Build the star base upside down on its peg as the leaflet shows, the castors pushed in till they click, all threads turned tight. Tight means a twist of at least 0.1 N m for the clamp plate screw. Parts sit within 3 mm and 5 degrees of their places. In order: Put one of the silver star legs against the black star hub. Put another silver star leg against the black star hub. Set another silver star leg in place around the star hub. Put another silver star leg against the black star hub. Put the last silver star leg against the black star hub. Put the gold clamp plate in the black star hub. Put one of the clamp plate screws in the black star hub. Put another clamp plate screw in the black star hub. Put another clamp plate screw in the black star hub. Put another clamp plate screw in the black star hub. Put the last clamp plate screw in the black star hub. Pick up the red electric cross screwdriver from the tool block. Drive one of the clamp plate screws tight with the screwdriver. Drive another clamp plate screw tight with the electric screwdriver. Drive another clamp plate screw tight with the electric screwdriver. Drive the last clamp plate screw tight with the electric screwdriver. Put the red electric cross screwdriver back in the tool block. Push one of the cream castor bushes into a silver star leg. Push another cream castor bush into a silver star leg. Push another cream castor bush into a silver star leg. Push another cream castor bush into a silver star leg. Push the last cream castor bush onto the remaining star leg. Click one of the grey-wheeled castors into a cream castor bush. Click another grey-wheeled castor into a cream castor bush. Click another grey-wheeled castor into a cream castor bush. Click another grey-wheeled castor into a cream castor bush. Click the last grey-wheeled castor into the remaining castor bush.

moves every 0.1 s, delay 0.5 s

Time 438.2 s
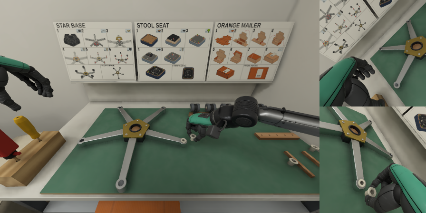C533 R530589327498600506437494577005t515532624i516558625m506545563r490543556l478542551e618539259 L409540318500600499480499402062t515492624i521415626m504415625r488414622l473412609e372535229 E500520

R456500470500493500500
R456500469500493501500
R457499469501492501500e467499522
R458500469501492500500e463497522
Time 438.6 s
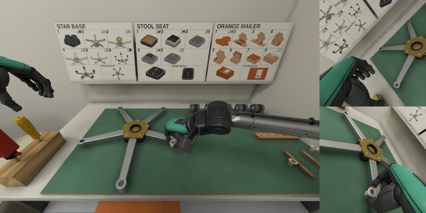C533 R508590319497600507428493569005t515532624i516558625m506545563r490543556l478542551e609539271 L409540318500600499480499402062t515492624i521415626m504415625r488414622l473412609e372535229 E500520

R460501471500493500500e462499519
R464503475500494500500
R473506481500496501500
R482512487500497501500
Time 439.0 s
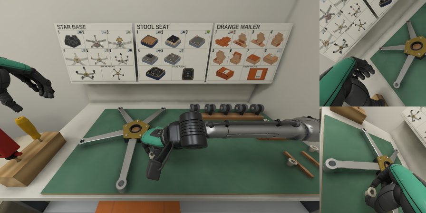C533 R489590306497600507421493561005t515532624i516558625m506545563r490543556l478542551e596539282 L409541318500600499480499402062t515492624i521415626m504415625r488414622l473412609e372535229 E500520

R492508494
R498502498
hold
hold
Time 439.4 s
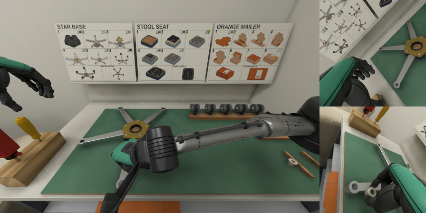C533 R472591293496600507415493552005t515532624i516558625m506545563r490543556l478542551e580539290 L409541318500600499480499402062t515492624i521415626m504415625r488414622l473412609e372535229 E500520

R500503500500500499500
R501505500
R501505499501500499500
R501505499
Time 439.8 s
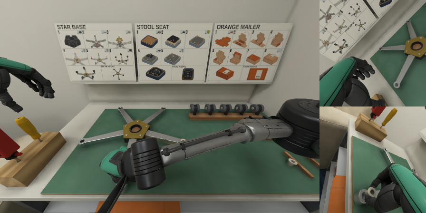C533 R467594290495600507413492549005t515532624i516558625m506545563r490543556l478542551e575541292 L409541318500600499480499402062t515492624i521415626m504415625r488414622l473412609e372535229 E500520

R500505499
R500504500
hold
hold
R500500501
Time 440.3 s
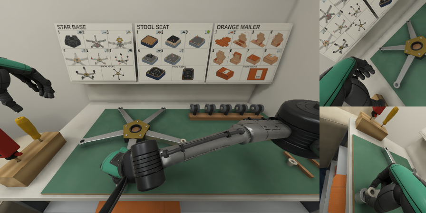C533 R468596290496600508413493549005t515532624i516558625m506545563r490543556l478542551e575542292 L409541318500600499480499402062t515492624i521415626m504415625r488414622l473412609e372535229 E500520

R500498501
R500496500
R500494500500500500500
hold
hold
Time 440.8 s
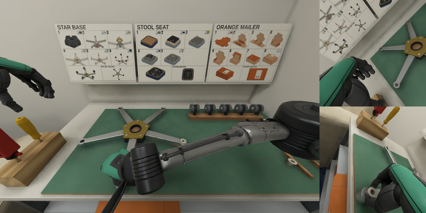C533 R468597290497600508413493549005t515531624i516557625m506545563r490543556l478542551e574543292 L409541318500600499480499402062t515492624i521415626m504415625r488414622l473412609e372535230 E500520

hold
R500502500
R500504499
R500505499
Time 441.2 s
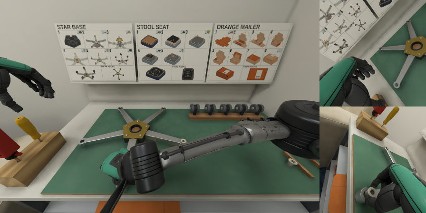C533 R468596290497600508413493549005t516531624i516557625m506545563r490543556l478542551e574542292 L409541318500600499480499402062t515492624i521415626m504415625r488414622l473412609e372535229 E500520

R500504499501500500500
R500502500
hold
hold
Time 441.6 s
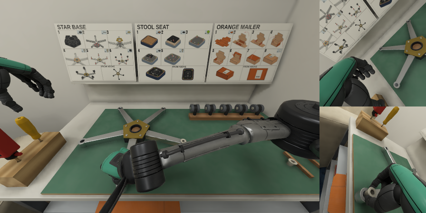C533 R468596290497600508413494549005t516531624i516557625m506545563r490543556l478542551e574542292 L409541318500600499480499402062t515492624i521415626m504415625r488414622l473412609e372535229 E500520

R500498501
R500495500e498493500
R500495500e498493500
Re500497500
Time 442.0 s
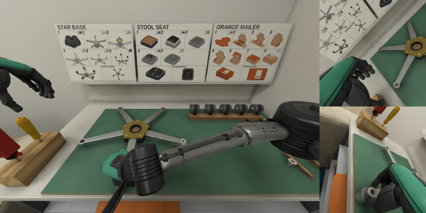C533 R468597290497600508413493549005t515531624i516557625m506545563r490543556l478542551e574543292 L409541318500600499480499402062t515492624i521415626m504415625r488414622l473412609e372535230 E500520

hold
R500499500
hold
R500501501
R500503501
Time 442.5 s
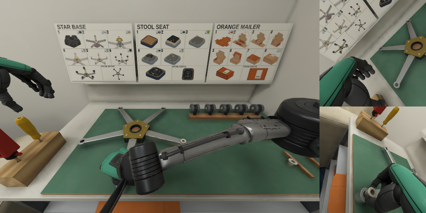C533 R468596290497600508413493549005t516531624i516557625m506545563r490543556l478542551e574541292 L409541318500600499480499402062t515492624i521415626m504415625r488414622l473412609e372535229 E500520

R500504500
R500504500
hold
Ri501491497
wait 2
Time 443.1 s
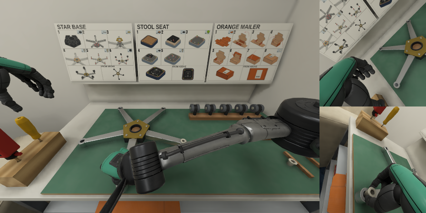C533 R467596290497600508413493549005t516531624i516557625m506545563r490543556l478542551e574541292 L409541318500600499480499402062t515492624i521415626m504415625r488414622l473412609e372535229 E500520

R500497501
R500494501
R500495500
hold
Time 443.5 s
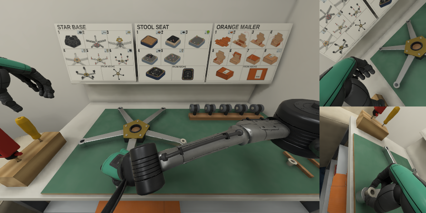C533 R467597290497600508413493549005t516531624i516557625m506545563r490543556l478542551e574542292 L409541318500600499480499402062t515492624i521415626m504415625r488414622l473412609e372535230 E500520

hold
hold
R500502501499500499500
R500504501498500499500
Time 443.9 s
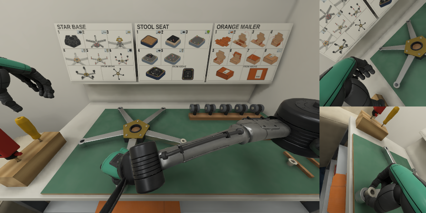C533 R467596290497600508413493549005t516531624i516557625m506545563r490543556l478542551e574541292 L409541318500600499480499402062t515492624i521415626m504415625r488414622l473412609e372535229 E500520

R500505500
R500504500
hold
hold
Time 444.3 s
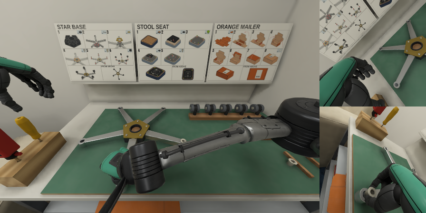C533 R468595290497600508413493549005t516531624i516557625m506545563r490543556l478542551e574541292 L409541318500600499480499402062t515492624i521415626m504415625r488414622l473412609e372535229 E500520

hold
R501499500
R501496500
hold
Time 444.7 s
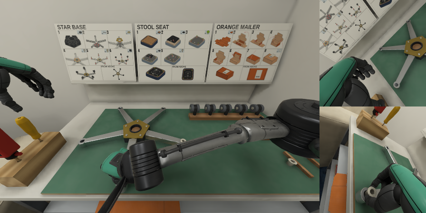C533 R467597290498600507413495549005t516531624i516557625m506545563r490543556l478542551e574542293 L409541318500600499480499402062t515492624i521415626m504415625r488414622l473412609e372535230 E500520

R500498500
hold
hold
R500500500498500502500
